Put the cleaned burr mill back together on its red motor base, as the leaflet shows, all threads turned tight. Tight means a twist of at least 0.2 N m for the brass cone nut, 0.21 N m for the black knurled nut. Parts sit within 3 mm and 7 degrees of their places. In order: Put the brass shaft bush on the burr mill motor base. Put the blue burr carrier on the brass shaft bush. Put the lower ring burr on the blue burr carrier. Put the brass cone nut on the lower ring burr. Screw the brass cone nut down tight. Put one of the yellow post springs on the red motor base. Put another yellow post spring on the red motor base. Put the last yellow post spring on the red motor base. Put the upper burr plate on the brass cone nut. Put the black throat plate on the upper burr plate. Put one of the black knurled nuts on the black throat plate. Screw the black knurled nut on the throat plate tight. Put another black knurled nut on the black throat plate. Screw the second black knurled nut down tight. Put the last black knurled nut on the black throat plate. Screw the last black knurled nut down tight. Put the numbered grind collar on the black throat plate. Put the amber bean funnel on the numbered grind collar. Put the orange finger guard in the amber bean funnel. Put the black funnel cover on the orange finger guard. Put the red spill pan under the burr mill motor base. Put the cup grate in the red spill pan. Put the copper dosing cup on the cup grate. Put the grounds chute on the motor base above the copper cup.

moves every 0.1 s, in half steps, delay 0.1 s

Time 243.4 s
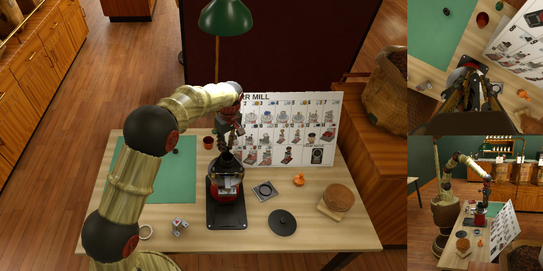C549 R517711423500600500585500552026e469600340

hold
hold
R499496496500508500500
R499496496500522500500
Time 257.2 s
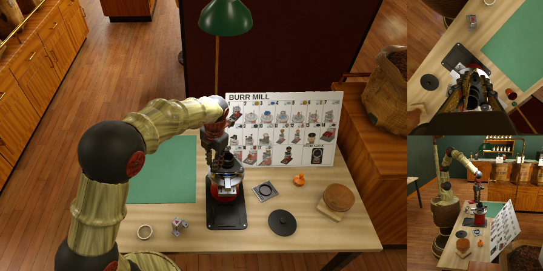C549 R504707399500600500428500570026e457590319

R497508497
R497508497
R499506496
R500506497
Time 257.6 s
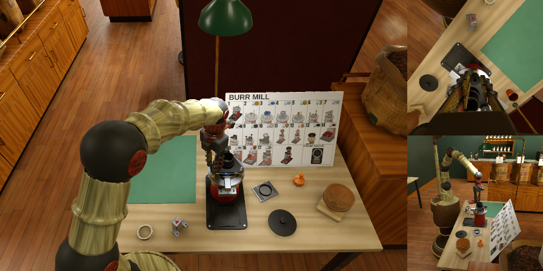C549 R504709399500600500428500570026e457590320

R499506498
R499508498
R499498498
hold
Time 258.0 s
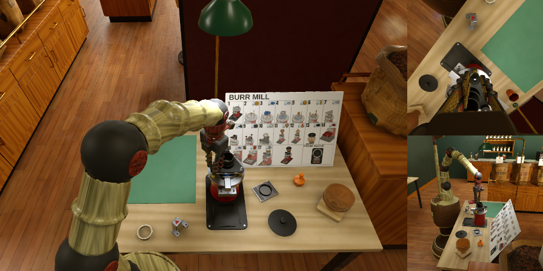C549 R504710399500600500428500570026e458591321

hold
hold
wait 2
R497496497502508499500
R497496497502522499500
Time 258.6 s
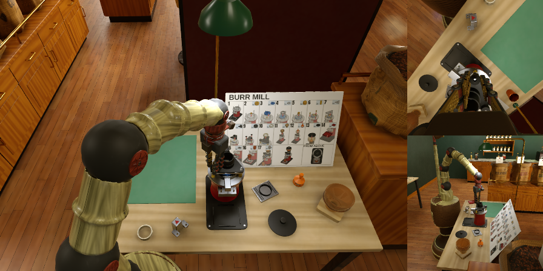C549 R504710399500600500428500570026e458591321

R497496497500550500500
R497496497500576500500
R497496497500594500500
R497496497500604500500
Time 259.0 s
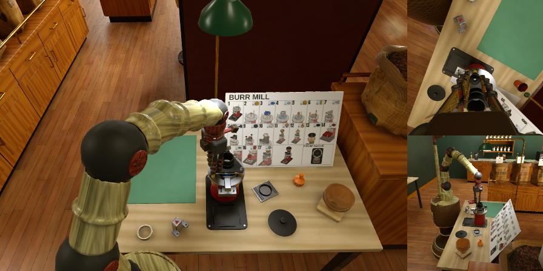C549 R504710399500600500449500586026e457590320

R497496497498608501500
R497496497498608501500
R497496497500608500500
R497496497500606500500
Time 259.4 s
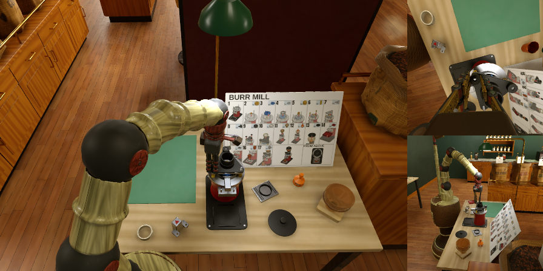C549 R504710400500600500530500595026e458591320

R497494497498606501500
R497494497498608501500
R496494495500608500500
R496494495500608500500
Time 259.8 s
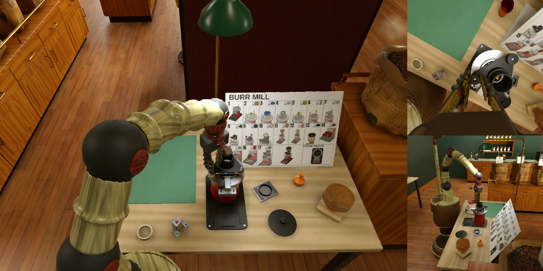C549 R504710400500600500589500546026e458591321

R496494495498608501500
R496494495498608501500
R496494495500606500500
R496494495500606500500
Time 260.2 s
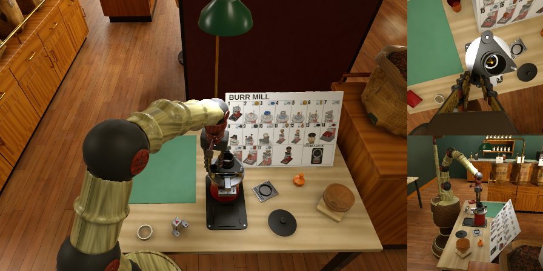C549 R504710400500600500595500470026e458591321

R495494497500608500500
R495494497500608500500
R496494498501602502500
R496494498501590502510
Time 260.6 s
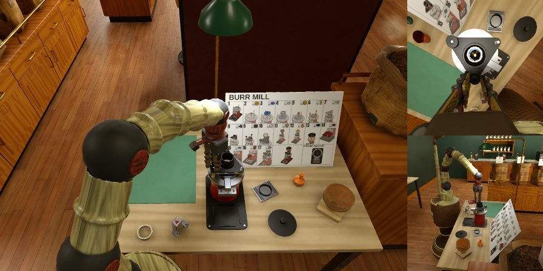C549 R504710399500600500547500412026e458591320

R496494498501564502507
R496494498501534502500
R496494498501506502500
R496494498501484502500
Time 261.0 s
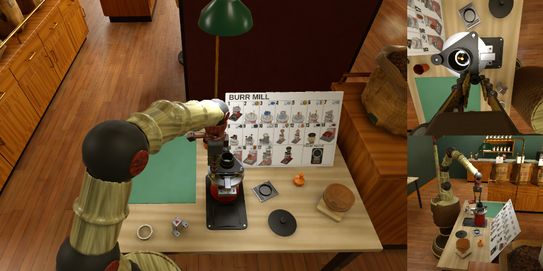C549 R504710399500600500501500400026e458591320

R499496498500454500500
R502498499500426500500
R500498497500406500500
R500496497501398502500
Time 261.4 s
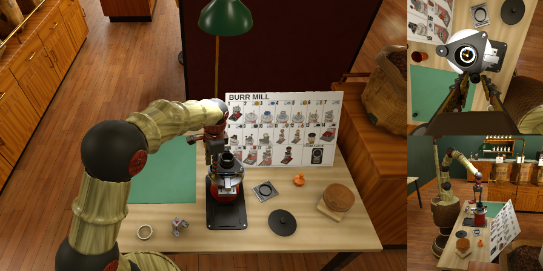C549 R504710400499600500532500405033e458591321

R499496496501396502500
R499496496500396500500
R499498496500396500500
R499496498500396500500
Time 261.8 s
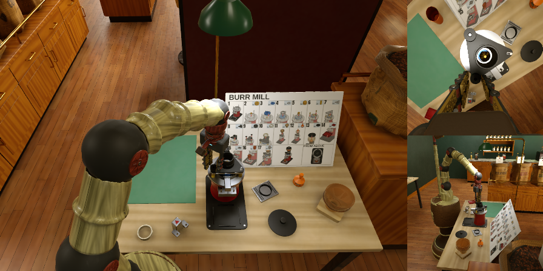C549 R504710399499600500588501453033e458591321

R499496498501396502500
R499496498501394502500
R500498497502394499500
R500496497502396499500
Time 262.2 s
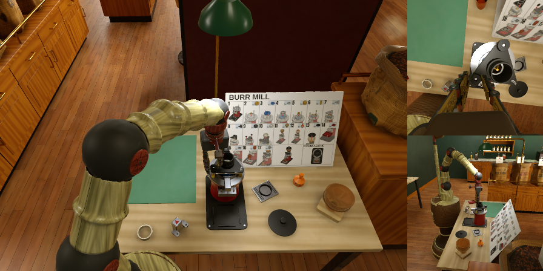C549 R504710399499600500596501528033e458591321

R499496496500396500500
R500496497501396502500
R499498498501396502500
R499496498500396500500
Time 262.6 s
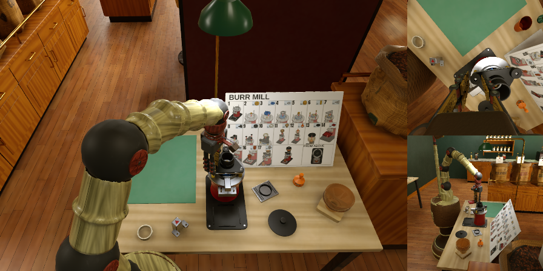C549 R504710399499600500550501587033e458591321

R497496497500394500500
R499496496501396502500
R500498497501402502500
R500498497503412500486
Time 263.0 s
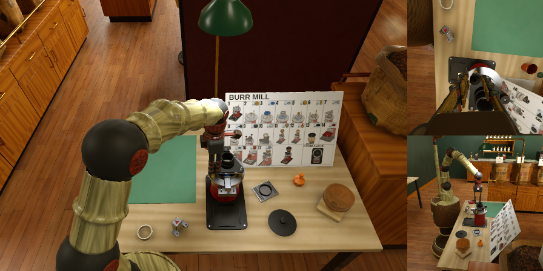C549 R504710399500600499484501599033e458591321

R499496498502438499500
R499496496500468500500
R497496497500496500500
R500498497500516500500
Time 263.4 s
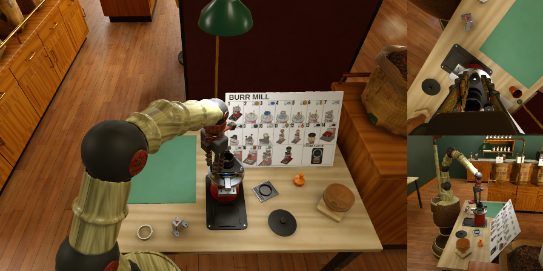C549 R504710399500600500435500576033e458591320

R500496497500546500500
R499496498500576500500
R499496498500594500500
R499496498499602498500
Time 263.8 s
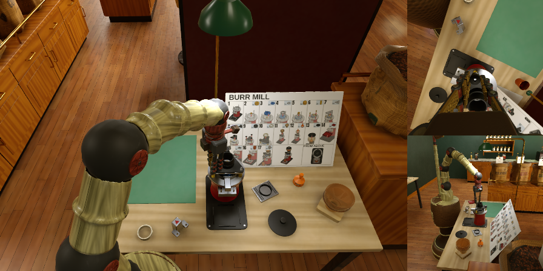C549 R504710399499600500461500592026e458591321

R499496498499604498490
R499496496499604498500
R499496496500604500500
R499496496500606500500
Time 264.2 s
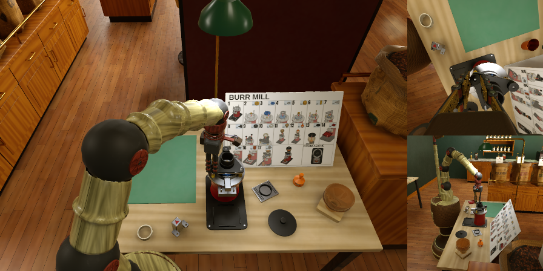C549 R504710400500600500534500594026e458591321

R499496496500606500500
R499496496500604500500
R498496494498604501500
R496496495498604501500
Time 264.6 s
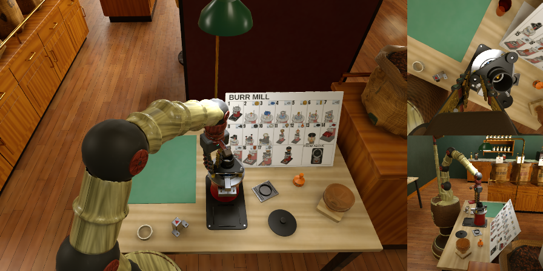C549 R504710400499600500590500543026e458591320

R496496495497604500500
R496496495499604498500
R496496495500606500500
R496496495500606500500
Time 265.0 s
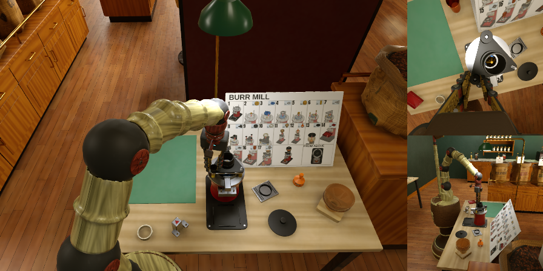C549 R504710400500600500595500469026e458591321

R495496497498604501500
R495496497498604501500
R496496498501598502500
R496496498500588500510
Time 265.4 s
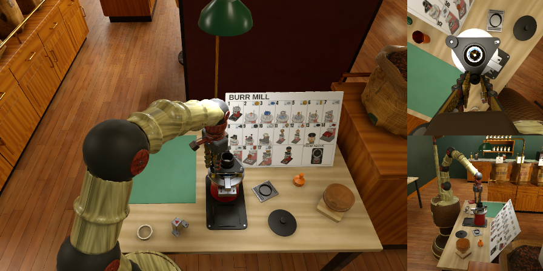C549 R504710399500600500546500411026e458591321

R496496498500562500507
R496496498501534502500
R496496498501514502500
hold
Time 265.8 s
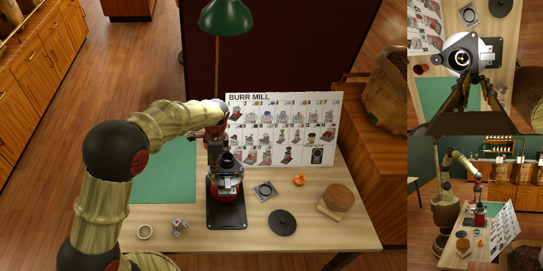C549 R504710399499600500501500400026e458591321

hold
hold
R502498496500500500500
hold
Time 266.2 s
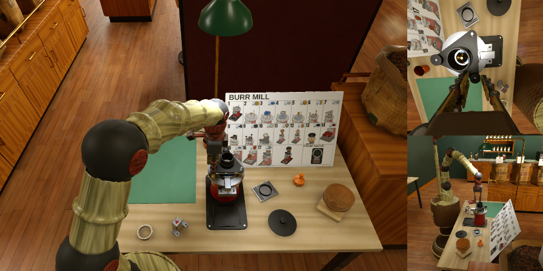C549 R504710399499600500499500400033e458591321

hold
hold
R499496498500492500500
R499496498500478500500
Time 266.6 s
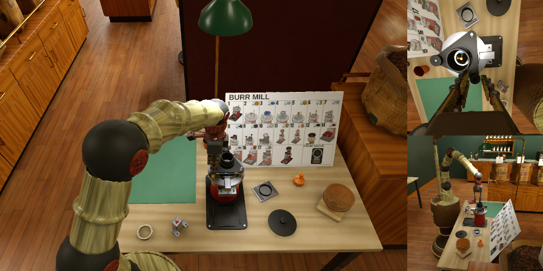C549 R504710399499600500499500400033e458591321

R499496498500452500500
R499496496501424502500
R499496496501406502500
R500496497503400500500
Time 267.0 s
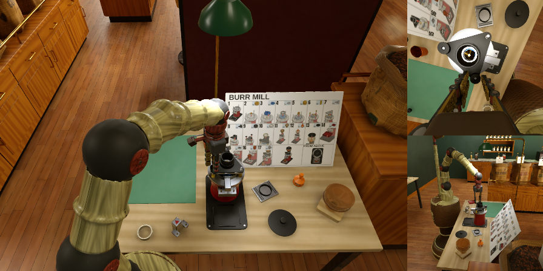C549 R504710399499600500540500409033e458591321

R499498498502396499500
R497498497500396500500
R497498497500396500500
R500496497501396502500
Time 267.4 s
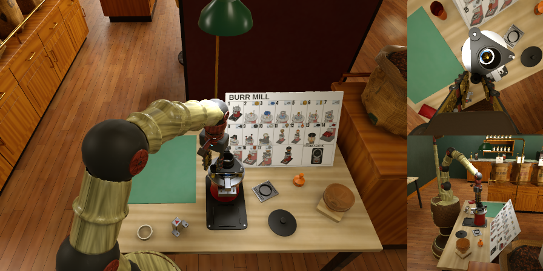C549 R504710399499600500592501461033e458591321

R500496497501396502500
R500496497500396500500
R500496497502394499500
R499496498503394500500
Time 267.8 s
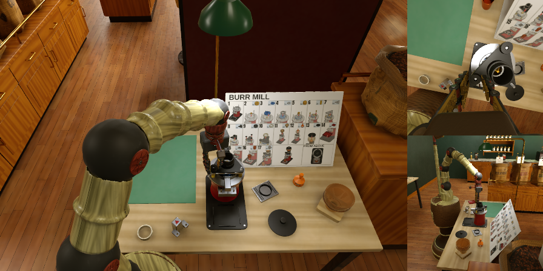C549 R504710399499600499593501537033e458591321

R497496497501396502500
R499498496500396500500
R500498497500396500500
R499496498500396500500
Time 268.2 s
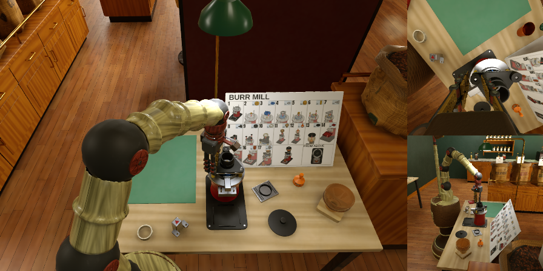C549 R504710399499600500541501591033e458591321

R499496498501396502500
R500496497503396500500
R500496497503402500500
R499496496500412500486
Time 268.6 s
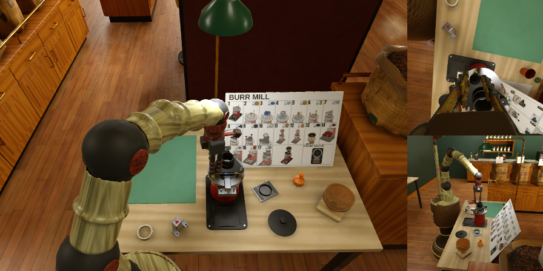C549 R504710400499600500475500597033e458591321

R497498497500438500500
R499498498500466500500
R500496497500494500500
R500496497500518500500
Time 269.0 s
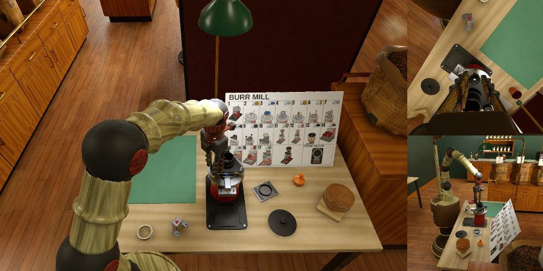C549 R504710400500600500434500575031e458591321

R499496496500548500500
R497496497500576500500
R497496497500594500500
R497496497500602500500
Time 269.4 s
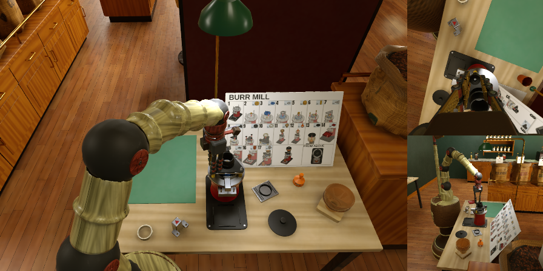C549 R504710399499600500469500595026e458591321

R497496497500604500490
R497496497499604498500
R497496497499604498500
R497496497500604500500
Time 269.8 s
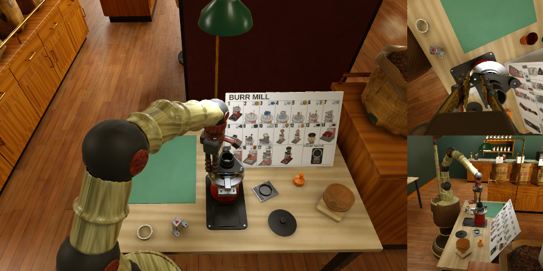C549 R504710400500600500543500590026e458591321

R497496497498604501500
R497496497498606501500
R497496497500606500500
R496496495500604500500
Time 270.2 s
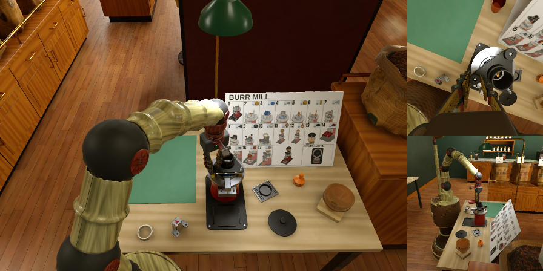C549 R504710400500600500594500534026e458591321

R496496495500604500500
R496496495500604500500
R496496495500604500500
R496496495500606500500
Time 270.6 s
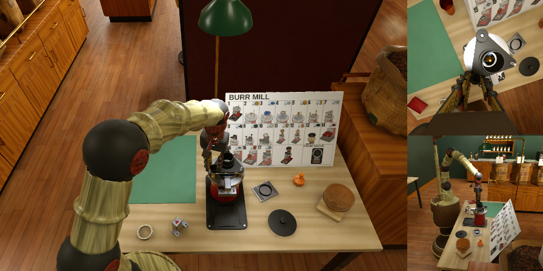C549 R504710400500600500591500460026e458591321

R495496497498606501500
R496496498498604501500
R496496498500598500500
R496496498500588500510
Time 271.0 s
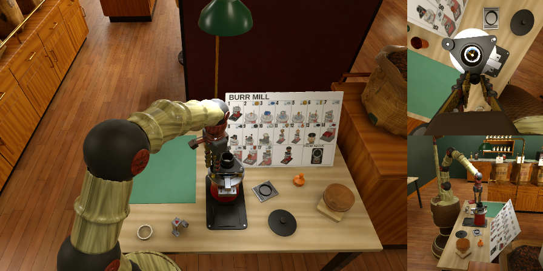C549 R504710399499600499538500407026e458591321

R496496498500562500507
R496496498501532502500
R496496498501506502500
R499496498500484500500
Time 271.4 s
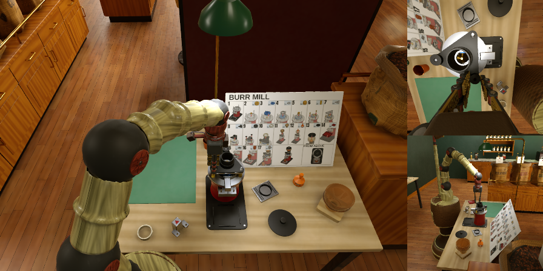C549 R504710399499600500501500400029e458591321

R500498497500452500500
R500498497501424502500
R500496497501406502500
R500496497500398500500
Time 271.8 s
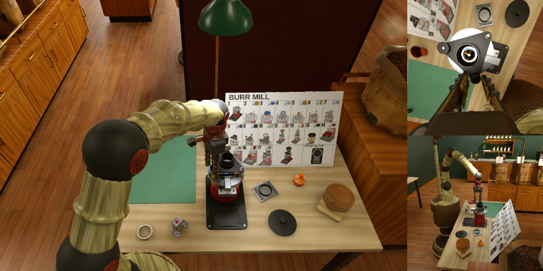C549 R504711400499600500540500408033e458591321

R500496497500396500500
R499498496501396502500
R499496496501396502500
R500496497502396499500
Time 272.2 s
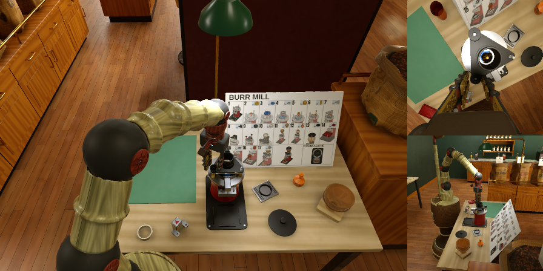C549 R504711399499600500592501461033e458591321

R499496498502394499500
R497498497501394502500
R499498498501396502500
R500496497500396500500
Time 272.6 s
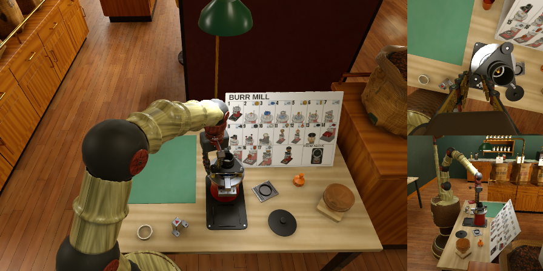C549 R504711399499600500593501537033e458591321

R500496497500396500500
R499496498501396502500
R499496498503396500500
R499496496502396499500
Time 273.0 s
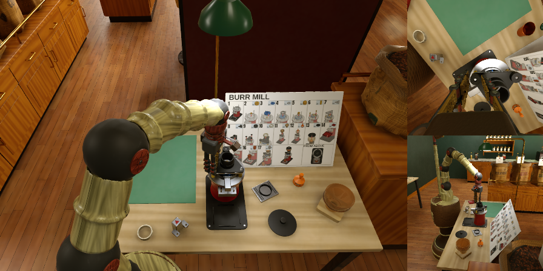C549 R504710400499600500541501591033e458591321

R499496496500396500500
R499498498501396502500
R499498498501402502500
R499496496500412500486
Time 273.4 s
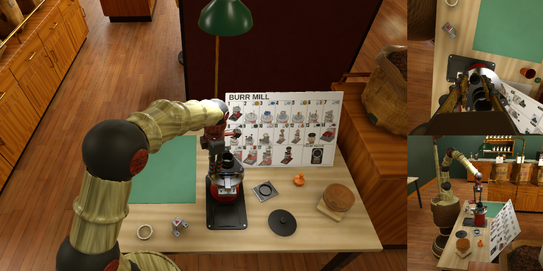C549 R504711400499600500467500594033e458591321

R499496496502438499500
R500496497502466499500
R500496497500486500500
hold
